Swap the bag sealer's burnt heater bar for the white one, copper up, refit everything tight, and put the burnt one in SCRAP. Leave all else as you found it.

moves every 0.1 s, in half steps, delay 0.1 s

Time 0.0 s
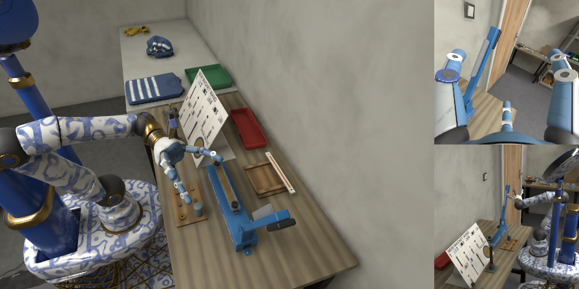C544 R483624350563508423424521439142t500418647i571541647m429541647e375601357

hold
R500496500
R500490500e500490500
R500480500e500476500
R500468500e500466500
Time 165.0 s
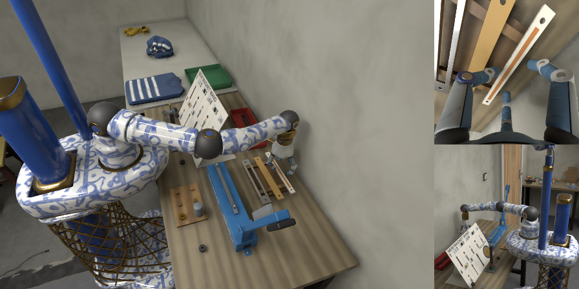C544 R562708431500600500596500529064t500478647i542525647m458525647e491635393

R500522500
R500518502
hold
R500502500
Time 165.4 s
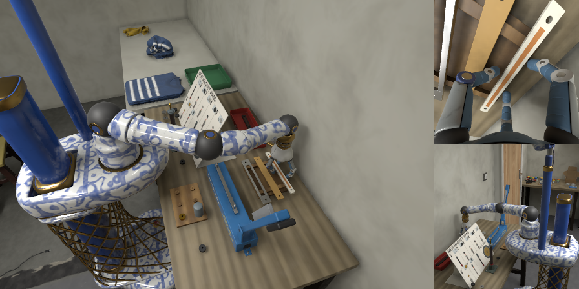C544 R562713431500600500596500529064t500478647i542525647m458525647e491637394

hold
hold
Rt500504501i494496500m506496500
Ri496497501m505497501
Ri496497501
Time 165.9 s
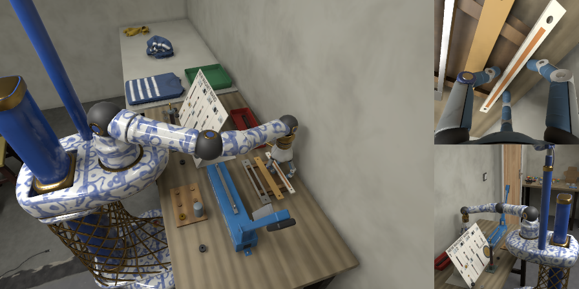C544 R562713431500600500596500529059t500479647i540523647m460523647e491638394

Rt500506499i496497500m504497500
Ri495497500m505497500
Ri495497500m505497500
Ri495498500m505497500
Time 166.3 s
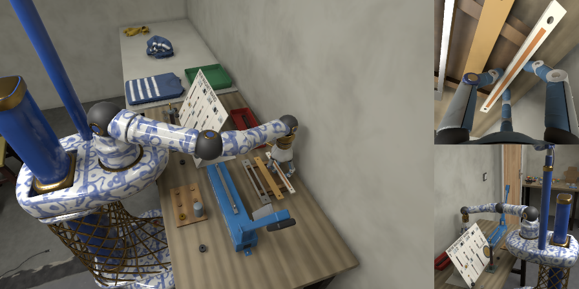C544 R562713431500600500596500529047t500485647i535520648m465520648e491638394

Rt500502500i495497500m505497500
Rt500503499i495497499m505497499
Rt500505499i495496499m505497499
Rt500506498i495496499
Rt500506498i497496500m502498500
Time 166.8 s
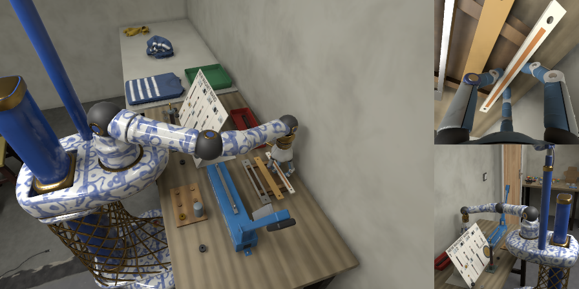C544 R562713431500600500596500529041t500485647i530518647m470518648e491638394

R500496500t500506497m501497500
R500484500i498497500
R496470499
R482460492e497486470
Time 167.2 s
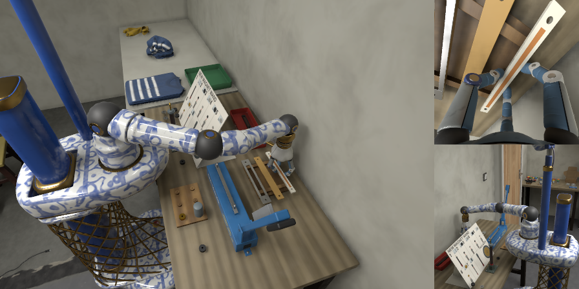C544 R562712431500600500596500529040t500487647i530519648m470519648e491637394

R465456484e487486446
R444460472e475488422
R428468466
R419472462
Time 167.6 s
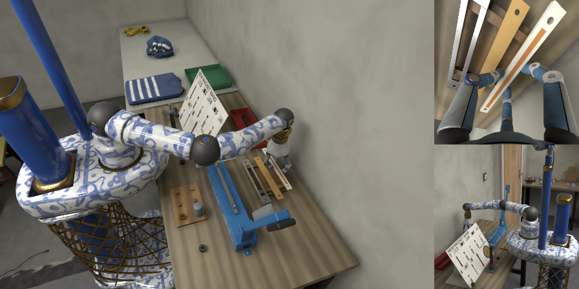C544 R556704429501600500596499529040t500487647i530519648m470519648e487634381

R417472462e459490421
R417472462e454494427
R417472462e453490433
R417472462e447486434
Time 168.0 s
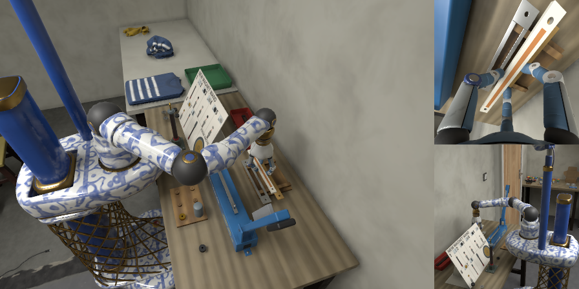C544 R537696420501600500596499529040t500487647i530519648m470519648e477631363

R417472462e447486441
R423474463e449488448
R431478467e450492454
R440480473e459492467
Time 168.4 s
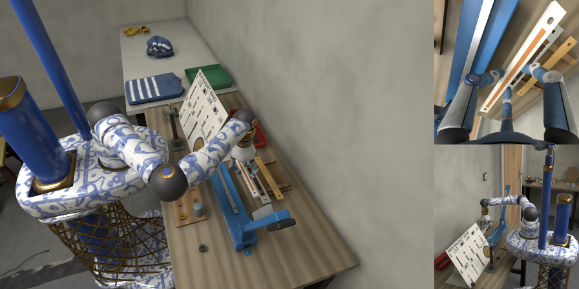C544 R519690412501600500596499529040t500487647i530519648m470519648e465628349

R449482477e465492473
R461486483e470494478
R472490488e480494486
R486496493e490498494
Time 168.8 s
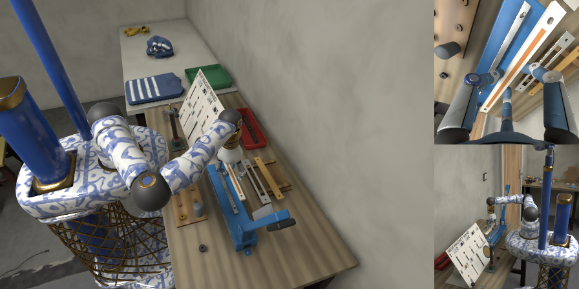C544 R507686407501600500596499529040t500487647i530519648m470519648e457627342

hold
hold
hold
R494506499498500499500
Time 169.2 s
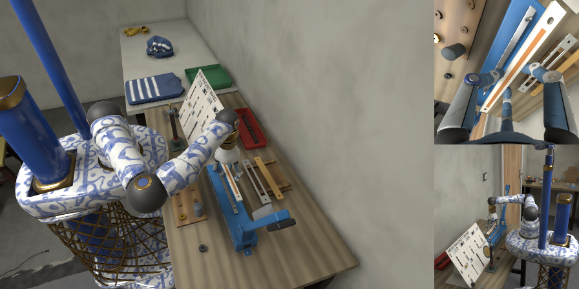C544 R506686406500600500596500529040t500487647i530519648m470519648e455626341

R489512496497500495500
R486516493498500490500
R486518493498500490500
R489516498497500495500
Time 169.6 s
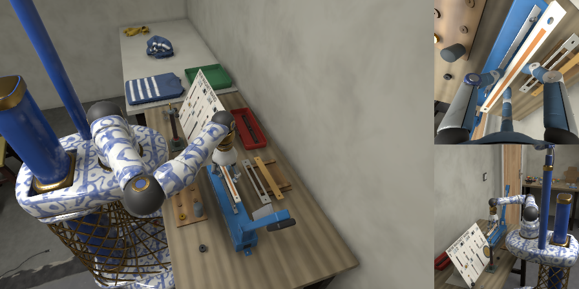C544 R504688405504600499596496529040t500487647i530519648m470519648e453627340

R496514501495500497500
R498510500
R500506500
R500504500
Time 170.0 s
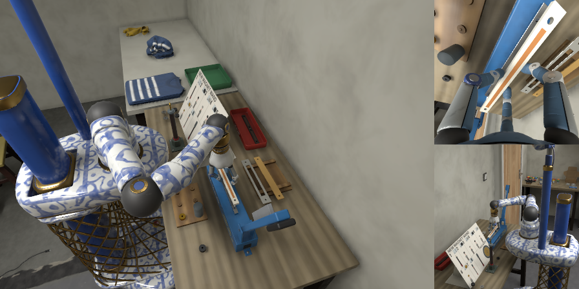C544 R502691404507600496595494529040t500487647i530519648m470519648e452628339

R500504500
R500506500
R500506500
R500504500
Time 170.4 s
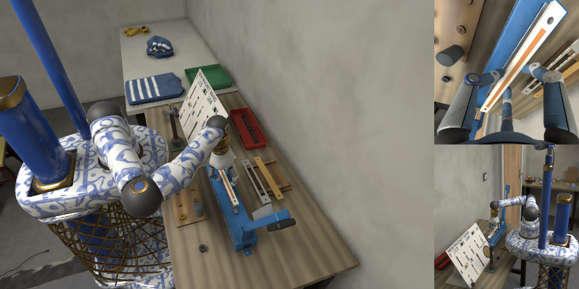C544 R502693404507600496595494529040t500487647i530519648m469519648e452628340

hold
hold
R500500500e495510497
R500502498501500498500e490514494
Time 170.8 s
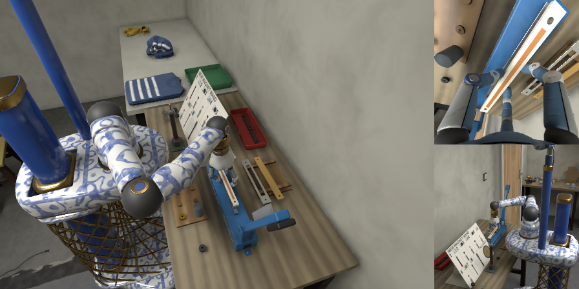C544 R502693404507600496595494529040t500487647i530519648m469519648e452628340

R500504498503500497500e491510496
R498504500
R500502500502500501500
R500502500504500501500
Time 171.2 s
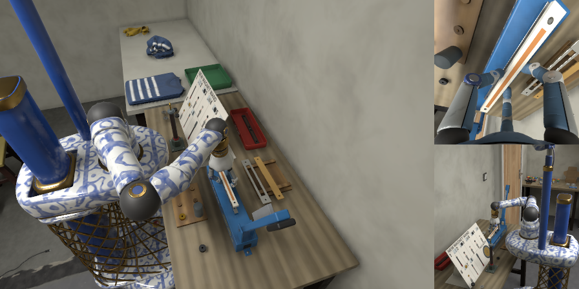C544 R502694404508600498595493529040t500487647i530519648m470519648e451630339

R500504500504500501500
R500504498
hold
R500500500
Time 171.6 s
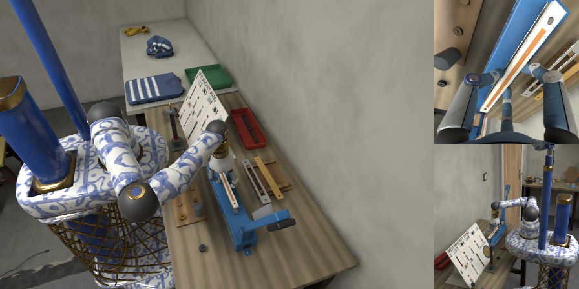C544 R502695404507600500595493529040t500487647i530519648m470519648e450631338

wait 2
R500504500502500501500
R500510500504500501500
R500512500
R500508500
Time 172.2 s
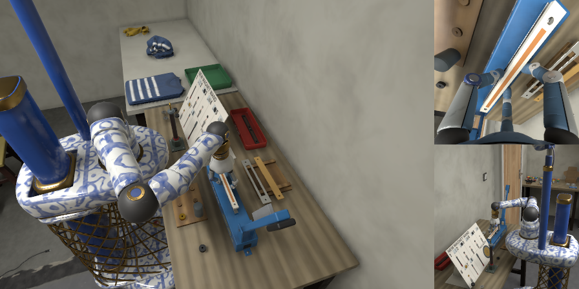C544 R502696404507600501595493529040t500487647i530519648m470519648e449632338

R500504500
hold
hold
R500504500
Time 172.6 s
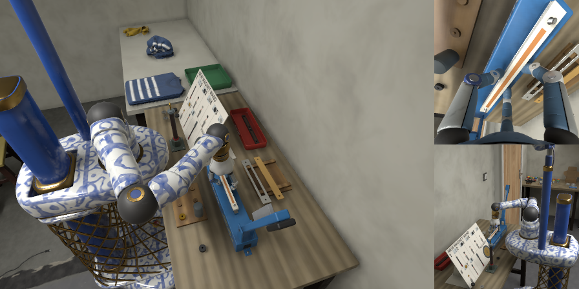C544 R502698404507600502595493529040t500487647i530519648m470519648e449633338

R500512500498500500500
R500512500
R500510500e500512502
R500506500
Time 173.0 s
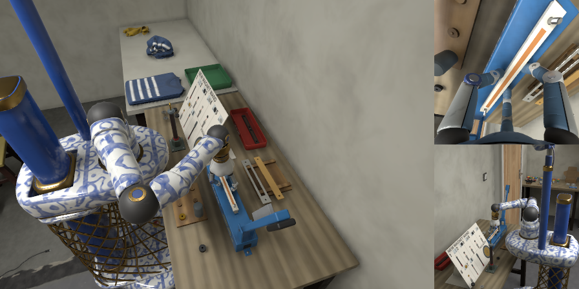C544 R502700404507600501596493529040t500487647i530519648m470519648e449633338

hold
hold
Rt500497499i507504501m493504501
hold
Rt500497499
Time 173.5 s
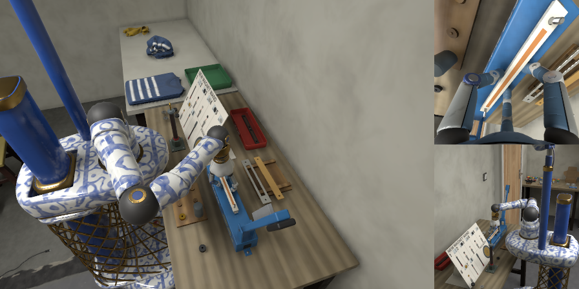C544 R502700404507600501595493529045t500486646i532520649m467521648e449635338

Rt500497499i506503500m494503500
Rt500496499i504501499m496501499
Rt500494501
Rt500493502i503501499m497501499
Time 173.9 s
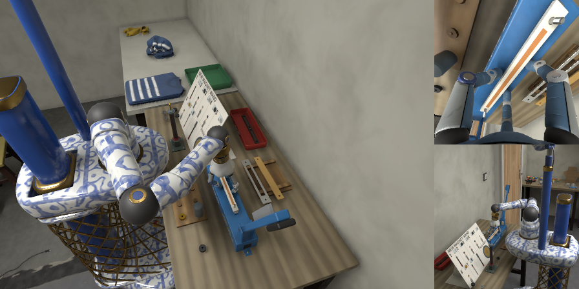C544 R502700404507600501596493529057t500482645i539524649m461524648e449635338

Rt500492502i503501499m497501499
Rt500493501i504501499m496502499
Ri504501499m496502499
Rt500498500i504502499
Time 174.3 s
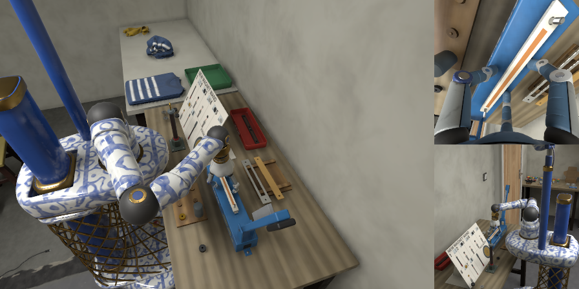C544 R502700404507600501596493529066t500474647i541524648m458525647e449635338

hold
R500498500
R500484500
R504470501
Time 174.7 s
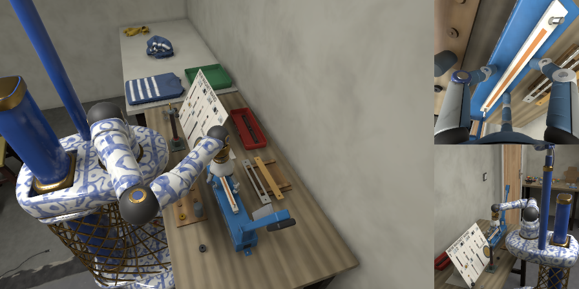C544 R502700404507600501596493529072t500472647i545526647m455526647e449635338

R519464510
R537462518500500502500e538482522
R560474527499500504500e555490534
R576492535e569494549
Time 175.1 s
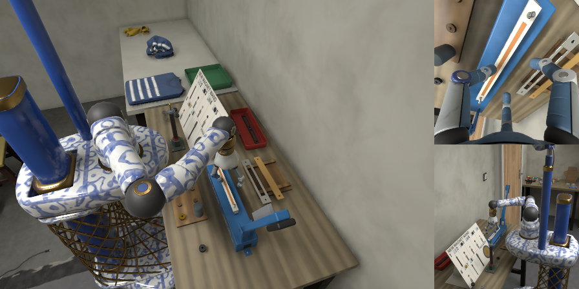C544 R508692407506600501596494529073t500472647i545526647m455526647e454630340

R583510540499500502500e571502557
R583522538500500502500e563508557
R581528538500500502500e558514560
R581528536e557514567
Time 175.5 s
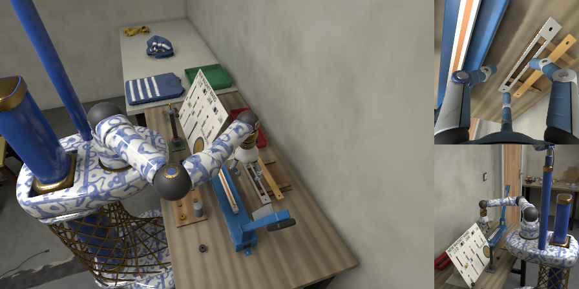C544 R526695415502600501596498529073t500472647i545526647m455526647e469631352

R576528535498498500500e551510566
R569526531498498500500e541510562
R560524527500500500500e534508556
R548524521e526512547
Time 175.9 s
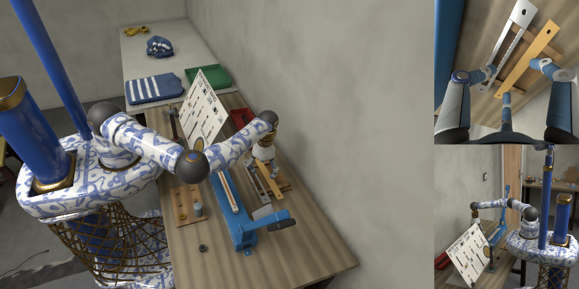C544 R542701423500600500596500529073t500472647i545526647m455526647e480633367

R532524515
R520522508500500498500
R511512502
hold
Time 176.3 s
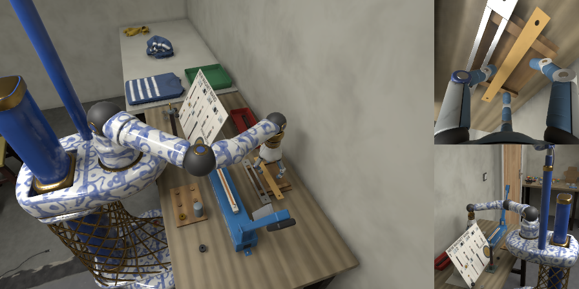C544 R549706426500600500596500529073t500472647i545526647m455526647e485635376

hold
R498510500
R499522502
R499526502
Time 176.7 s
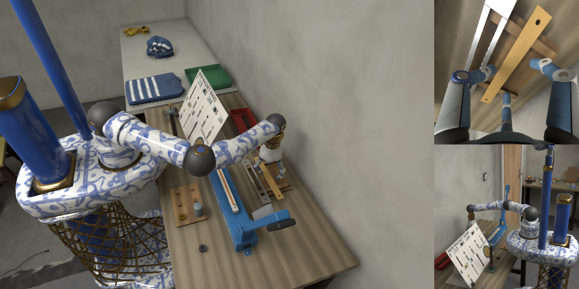C544 R549708426500600500596500529073t500472647i545526647m455526647e485636376

R500526500
R500522500
R500516500
R500508500
